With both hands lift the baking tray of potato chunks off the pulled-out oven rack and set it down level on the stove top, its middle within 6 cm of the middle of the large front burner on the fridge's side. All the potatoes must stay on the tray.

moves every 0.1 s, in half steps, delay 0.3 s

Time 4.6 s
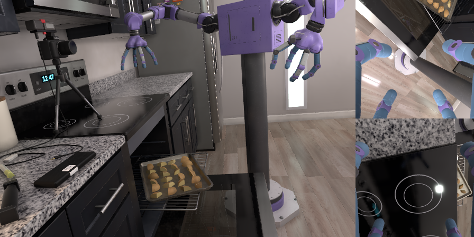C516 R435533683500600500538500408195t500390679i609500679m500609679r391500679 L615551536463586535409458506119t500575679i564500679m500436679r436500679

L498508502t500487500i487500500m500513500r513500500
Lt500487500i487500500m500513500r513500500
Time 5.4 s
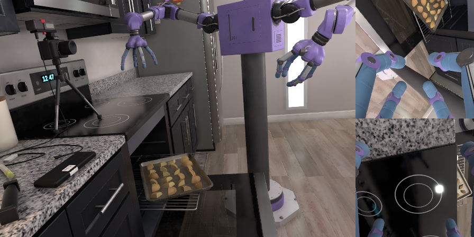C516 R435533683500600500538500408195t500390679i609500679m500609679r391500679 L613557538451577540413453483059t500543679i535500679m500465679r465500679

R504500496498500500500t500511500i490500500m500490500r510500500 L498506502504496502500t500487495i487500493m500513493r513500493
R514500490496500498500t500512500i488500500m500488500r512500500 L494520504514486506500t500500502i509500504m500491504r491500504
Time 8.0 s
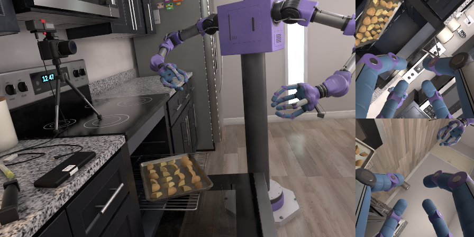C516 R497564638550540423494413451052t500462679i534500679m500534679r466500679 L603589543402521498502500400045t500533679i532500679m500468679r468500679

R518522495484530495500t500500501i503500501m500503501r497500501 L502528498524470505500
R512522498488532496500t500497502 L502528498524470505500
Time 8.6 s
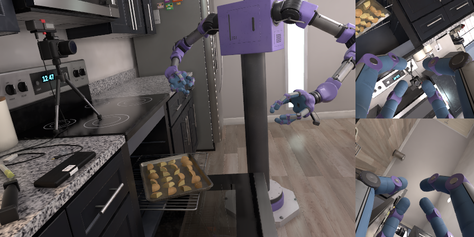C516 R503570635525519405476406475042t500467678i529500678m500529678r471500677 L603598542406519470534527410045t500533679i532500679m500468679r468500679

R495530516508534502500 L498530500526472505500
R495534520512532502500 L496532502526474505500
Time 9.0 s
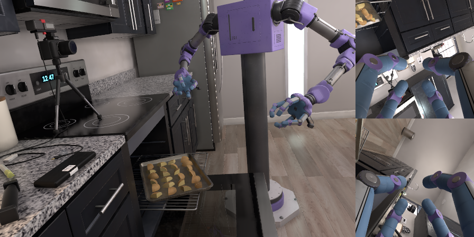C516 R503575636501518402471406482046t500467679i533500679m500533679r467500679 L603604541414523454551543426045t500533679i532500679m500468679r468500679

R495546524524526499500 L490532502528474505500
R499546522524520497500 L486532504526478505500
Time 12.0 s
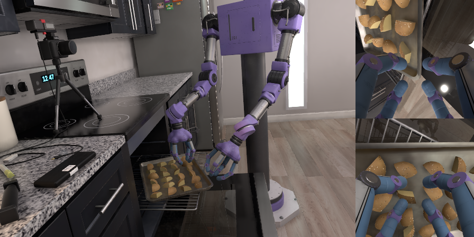C516 R489665596507598483446489416045t500468679i533500679m500533679r467500679 L525668553435574484535548580045t500533679i532500679m500468679r468500679

L480542499500502500500
L478550497
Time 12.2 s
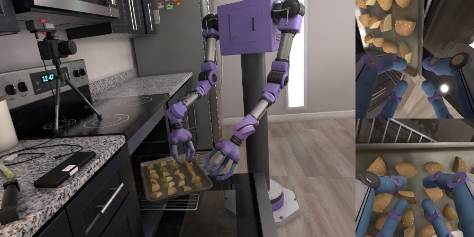C516 R489665596507598483446489417045t500468679i533500679m500533679r467500679 L525667552435574484535548580045t500533679i532500679m500468679r468500679

L484546497t500495500i495500500m500505500r505500500
L488534498
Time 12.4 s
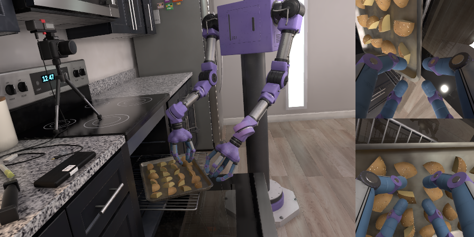C516 R489665596507598483446489417045t500468679i533500679m500533679r467500679 L523670553435574484535548580045t500533679i532500679m500468679r468500679

L492522498t500495500i495500500m500505500r505500500
L496514498t500495500i495500500m500505500r505500500
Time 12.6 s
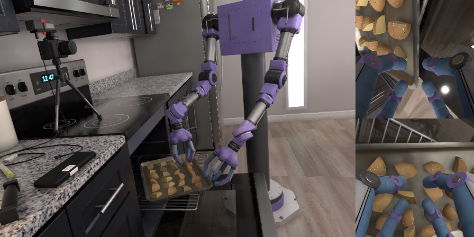C516 R489665596507598483446489417045t500468679i533500679m500533679r467500679 L521676552435574484535548580045t500533679i532500679m500468679r468500679

L498512500t500495500i495500500m500505500r505500500
L496508498t500495500i495500500m500505500r505500500
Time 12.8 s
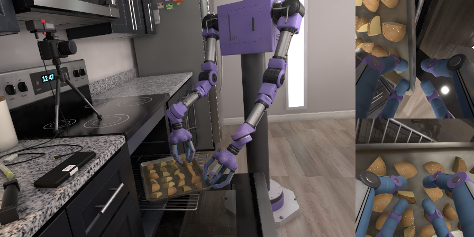C516 R489665596507598483446489417045t500468679i533500679m500533679r467500679 L520679552435574484535548580037t500528679i528500679m500472679r472500679

L498508500t500495500i494500500m500506500r506500500
L498504498t500495500i499500500m500506500r506500500
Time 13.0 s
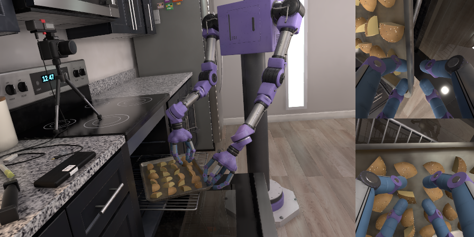C516 R489665596507598483446489417045t500468679i533500679m500533679r467500679 L520680552435574484535548580032t500525679i526500679m500474679r474500679

Lt500495500m500506499r506500499
Lt500495500m500507499r506500499
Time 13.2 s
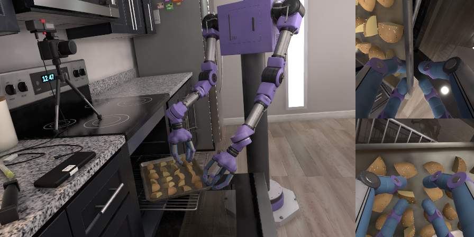C516 R489665596507598483446489417045t500468679i533500679m500533679r467500679 L519681552435574484535548580026t500522679i524500679m500477679r477500679

Lt500495500m499507499r506500500
Lt500495500m499507499
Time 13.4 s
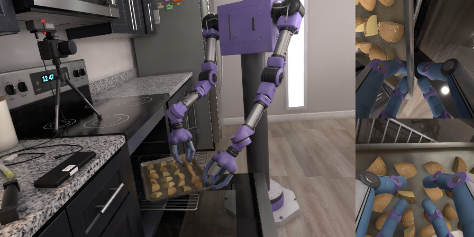C516 R489665596507598483446489417045t500468679i533500679m500533679r467500679 L519681551435574484535549580020t500519679i522500680m501479680r481500679

Lt500495500m498507499r505500500
Lt500500499m498508499r501500500
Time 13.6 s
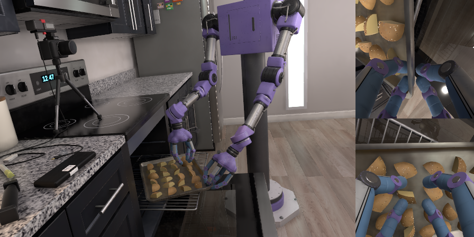C516 R489665596507598483446489417045t500468679i533500679m500533679r467500679 L519681551434574484535549580015t500516679i523500679m501481680r484500679

Lt500501499m497509498
Lm497510498r500500499
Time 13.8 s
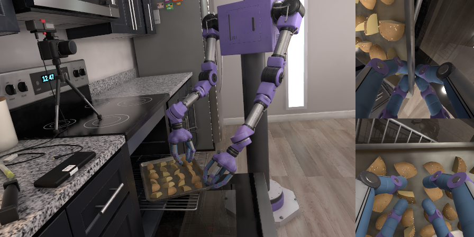C516 R489665596507598483446489417045t500468679i533500679m500533679r467500679 L519681551434574483535549580011t500513679i523500679m503483680r486500680

Lt500499500i498500499m497506497r503499499
Lt500489495i484500492m497518489r517499491
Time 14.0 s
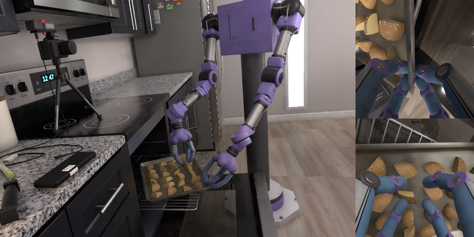C516 R489665596507598483446489417045t500468679i533500679m500533679r467500679 L519680551434574483535549580010t500513679i523500679m503484681r487500680

Lt500480488i472500483m496531478r530499480
Lt500476483i467501477m496541468r536500472
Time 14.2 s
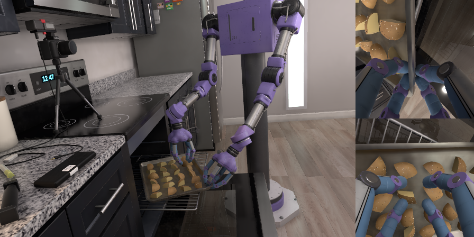C516 R489665596507598483446489417045t500468679i533500679m500533679r467500679 L519680551434573483535549580009t500514679i523500679m503486682r486501680

Li470502478m494538470
Lm493537472
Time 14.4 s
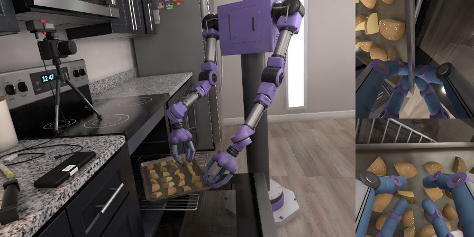C516 R489665596507598483446489417045t500468679i533500679m500533679r467500679 L519680551434573483535549580005t500511678i518499677m505487680r489500679

Lr534500474
Li471502479m492536473
L502504508
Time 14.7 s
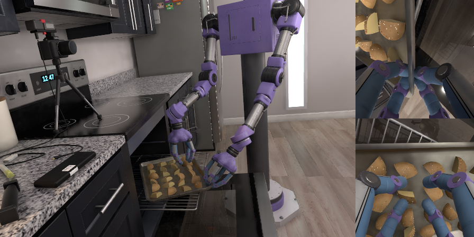C516 R489665596507598483446489417045t500468679i533500679m500533679r467500679 L519681551435574483535549580001t500509677i516499676m506489679r490500678

L502500508502502500500m491536473
L508496504
L518494495
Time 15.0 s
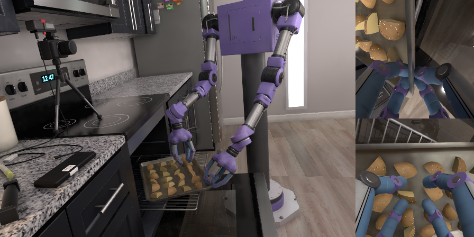C516 R489665596507598483446489417045t500468679i533500679m500533679r467500679 L519681551435574483535549580001t500509677i516499676m505489679r490500678

L533494479m491535473
L555494464m490534474
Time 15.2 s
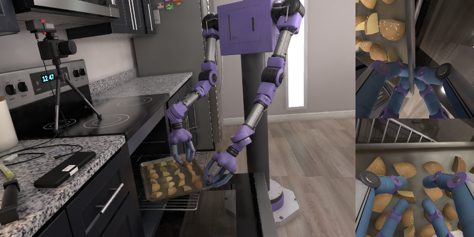C516 R489665596507598483446489417045t500468679i533500679m500533679r467500679 L519680551434574483535549580001t500509677i516499676m505489679r490500678

L568494454
L574494449
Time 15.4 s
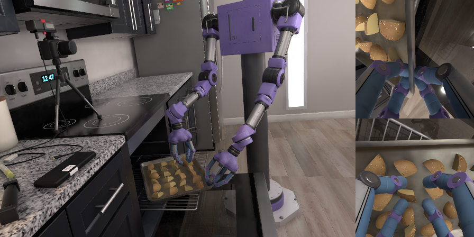C516 R489665596507598483446489417045t500468679i533500679m500533679r467500679 L521680551435574484535549580000t500510677i516500676m505490679r490501678

L574494450
L576494451
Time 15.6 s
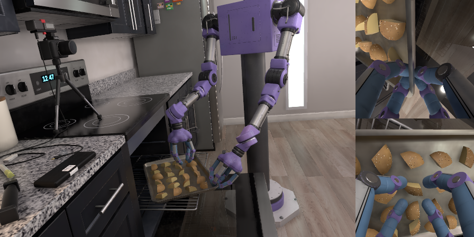C516 R489665596507598483446489417045t500468679i533500679m500533679r467500679 L528680547435574484535548580000t500510677i516500676m505490679r490501678

L576494449t500478484m489534474
L578492451
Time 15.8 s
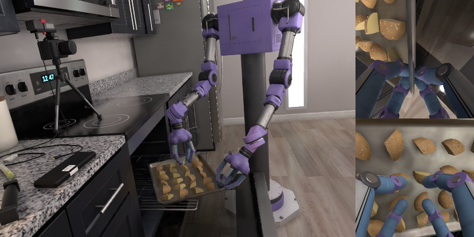C516 R489665596507598483446489417045t500468679i533500679m500533679r467500679 L535680542435574484535548580000t500510677i516500676m505490679r490501678

L578492451
L576494451i471502480m488534474
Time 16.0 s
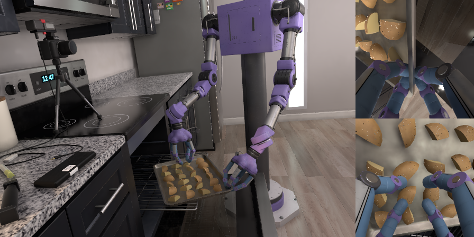C516 R489665596507598483446489417045t500468679i533500679m500533679r467500679 L543680537435574484535548580000t500510677i516500676m505490679r490501678

L576498451
L577498453
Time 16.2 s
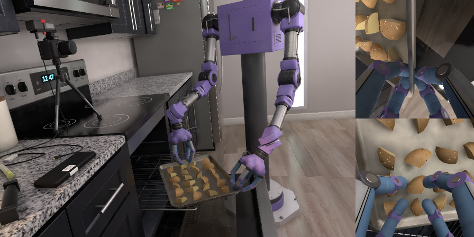C516 R489665596507598483446489417045t500468679i533500679m500533679r467500679 L551680532435574484535548580000t500510677i516500676m505490679r490501678

L575496454t500477483i472502480m487533475
L573496454
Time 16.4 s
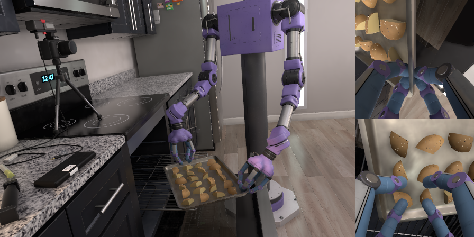C516 R489665596507598483446489417045t500468679i533500679m500533679r467500679 L559680527435574484535548580000t500510677i516500676m505490679r490500678

L563498460
L547498470
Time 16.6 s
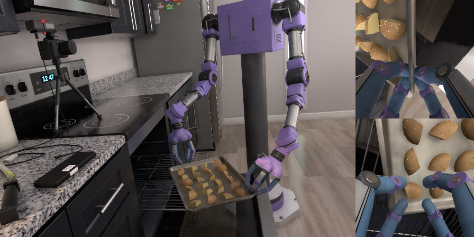C516 R489665596507598483446489417045t500468679i533500679m500533679r467500679 L567680522435574484535549580000t500510677i516500677m505490679r490501678

L526498485
L512496494
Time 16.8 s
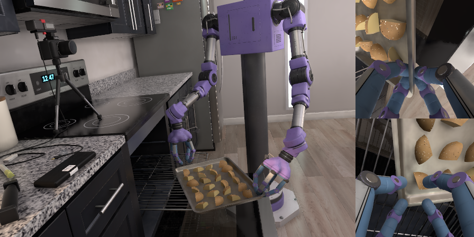C516 R489665596507598483446489417045t500468679i533500679m500533679r467500679 L574680517435574484535549580000t500510677i516499677m505490679r490500678

Lt501476482m486533475
hold
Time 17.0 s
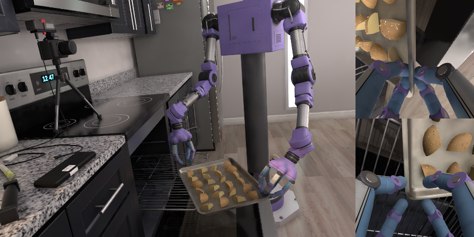C516 R489665596507598483446489417045t500468679i533500679m500533679r467500679 L578680514435574484535549580000t500510677i516499677m505490679r490500678

hold
R502522504 Lt501476482i473503481m485532476
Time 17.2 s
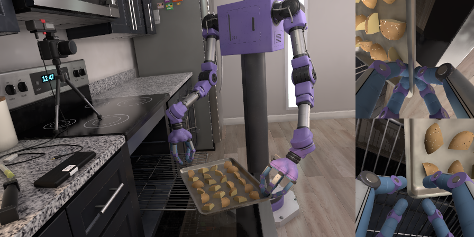C516 R489665596507598483446489417045t500468679i533500679m500533679r467500679 L579680514435574484535549580000t500510677i516499677m505490679r490500678

R506542506t500504500i495500500m500495500r505500500
R506552506
R502546500t500504500i495500500m500495500r505500500
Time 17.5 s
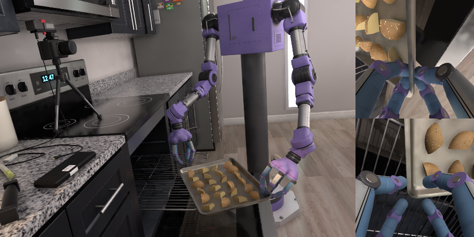C516 R489665596507598483446489417045t500468679i533500679m500533679r467500679 L579680514435574484535549580000t500509677i516499677m505490679r490500678

R502536498t500504501i494500500m500494500r506500500
R500524498t500504500i495500500m500495500r505500500
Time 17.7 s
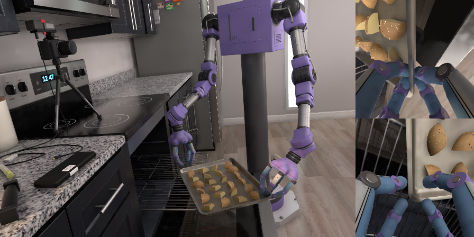C516 R490669597507598483446490417044t500469679i532500679m500532679r468500679 L579680514435574484535549580000t500509677i516500677m505490679r490500678

R502516500t500505500i494500500m500494500r506500500 Lt501475481m484532476r533500474
R500512500t500506500i494500500m500494500r506500500
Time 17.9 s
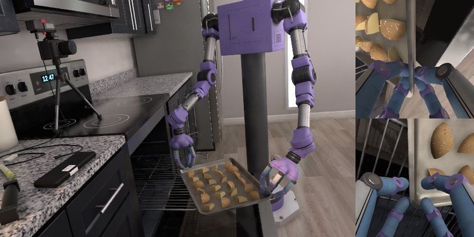C516 R490674597507598483446490417037t500472679i528500679m500528679r472500679 L579680514435574484535549580000t500509677i516500677m505490679r490500678

R500508498i494500500m500494500r506500500
R500508500t500505500i494500500m500494500r506500500 Lt501475481m483531477r533500475
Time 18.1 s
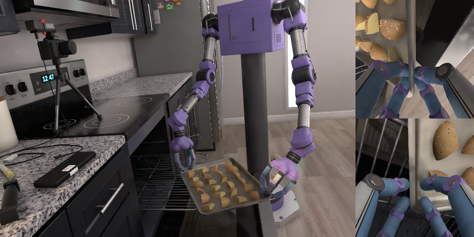C516 R490677596507598483446489417031t500474679i525500679m500525679r475500679 L579680514435574484535549580000t500509677i516500677m505490679r490500678

Rt500505500i494500500m500494500r505500500
Rt500505500i494500500m500494500r506500500
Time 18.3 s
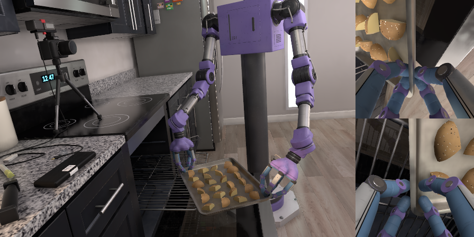C516 R490678596507598483446489417025t500478679i522500679m500522679r478500679 L579680514435574484535549580000t500509677i516499677m505490679r490500678

Rt500505499i493500499m500493499r506500499 Lt501475481i474503482m482531477
Rt500501500i493500499m500493499r501500499
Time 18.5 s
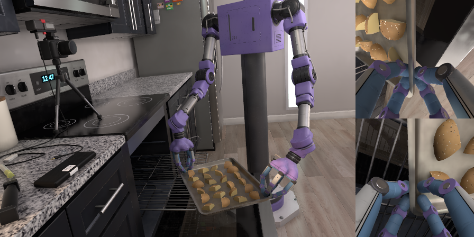C516 R490679596507598483446489417018t500481679i519500680m500519679r482500679 L579680514435574484535549580000t500509677i516499677m505490679r490500678

R504508504i498500499m499494499 Lt501475480
Rt500505497i492500495m500493496r509501495
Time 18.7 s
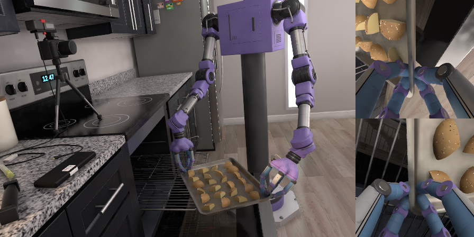C516 R489678596506598482446488417012t500484679i515500680m500516680r484500680 L579680514435574484535549580000t500509677i516499677m505490679r490500678

Rt500516491i479500486m500480487r524501487
Rt500524484i466500475m499469476r535501476
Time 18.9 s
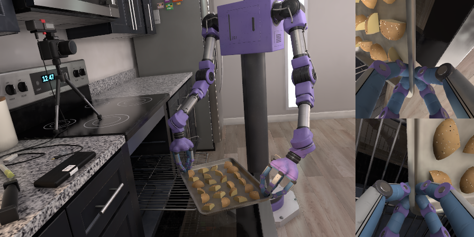C516 R490678596506598482446488417009t500485679i513500680m500513680r485499680 L579680514435574484535549580000t500509677i516499677m505490679r490500678

Rt500525483i463500472m499466473r535502474 Lt501474480i475504482m481530477
hold
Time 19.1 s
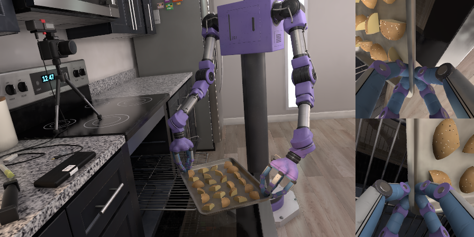C516 R489678595506598482446488417008t500484679i512500679m500512679r485499679 L579680514435574484535549580000t500509676i516499677m505490679r490500678

Ri465499473
R504502504m500467474
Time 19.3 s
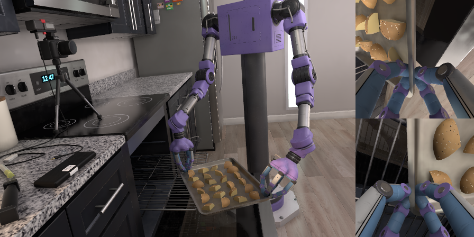C516 R490679596507598482446488417003t500488678i510500678m500510678r489498678 L579680514435574484535549580000t500509676i516499677m505490679r490500678

R504496504r533503475 L500494500
R502488504 L500490500
R500482502 L502484500
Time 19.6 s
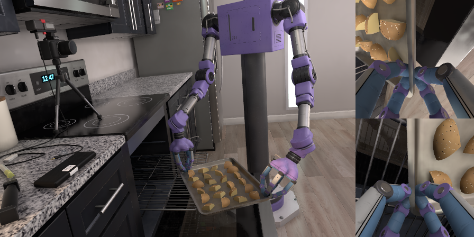C516 R490679596507598482446489417003t500488678i510500678m500510678r489498678 L579680514435574484535549580000t500509676i516499677m505490679r490500678

R498474498 L502476500502500502500
R498466498 L502468500t501474480i475504483
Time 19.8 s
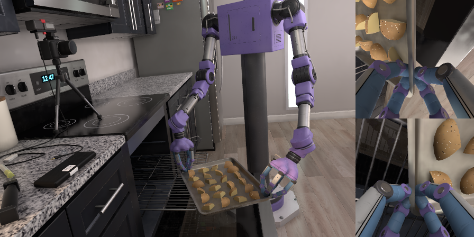C516 R490679596507598483446489417003t500488678i510500678m500510678r489498678 L579679514435574484535549580000t500509676i516499677m505490679r490500678

R498464498 L500466500
R500468500 L500468500t501474480i475505483
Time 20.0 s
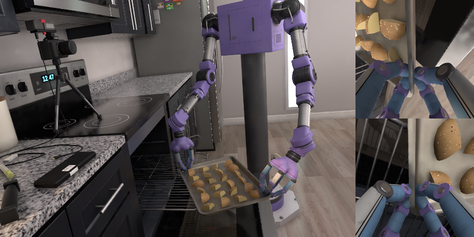C516 R490677596507598483446489417003t500488678i510500678m500510678r489498678 L579678514435574484536548580000t500509676i516499677m504489679r490500678

R498476500 L502478500t501474480
Lt501474480m481530478
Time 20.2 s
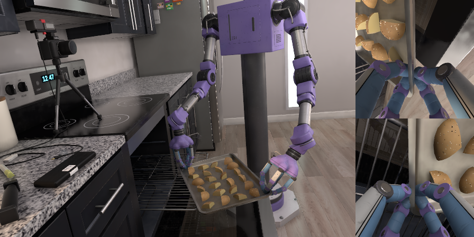C516 R490673596507598483446489417003t500488678i510500678m500510678r489498678 L579675514435574484536548580000t500509676i516499677m504489679r490500678

Ri465498473m501467474r533504475 Lt501474479
hold
